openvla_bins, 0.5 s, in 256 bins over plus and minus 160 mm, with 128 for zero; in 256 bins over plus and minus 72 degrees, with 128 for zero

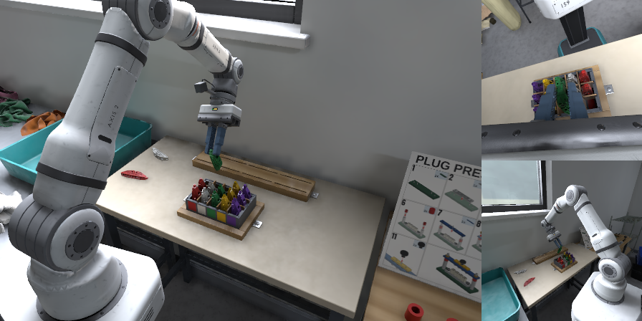R -74 -27 926, -18 98 -12, -83 -8 56, 17. Base. Camera 688, 0 -82 -57

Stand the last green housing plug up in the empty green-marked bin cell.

143 149 135 107 125 133 23 128 128 128
